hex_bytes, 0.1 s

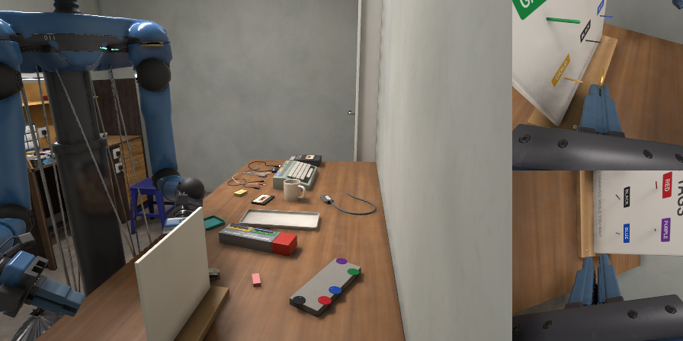R -348 382 531, 80 58 15, 58 -81 0, 9. L -203 428 724, -3 56 -83, -99 7 8, 1. Camera 521, -1 27 96, 100 5 0

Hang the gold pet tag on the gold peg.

800800800800800800E677FF7F27F9800800800FFF
